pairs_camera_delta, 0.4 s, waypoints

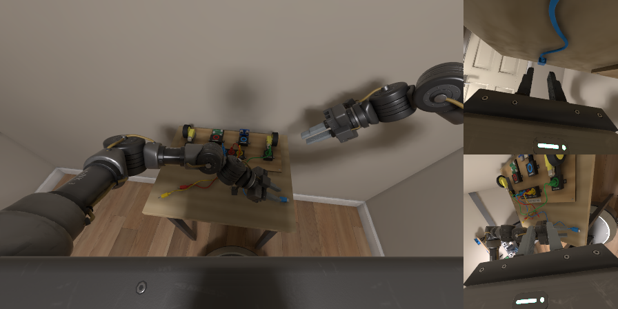R 245 -54 538, -70 35 62, 70 49 52, 25. L 166 145 610, 81 45 38, 18 -80 58, 29. Base. Head 0 54. Camera 1422, 0 -59 -81

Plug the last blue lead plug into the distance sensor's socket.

R: position x=+0 y=+0 z=+0 | L: position x=+23 y=+19 z=+20 rotation rx=+0.0 ry=-0.1 rz=+0.0 | base forward=+0 left=+0 turn_left=+0.0
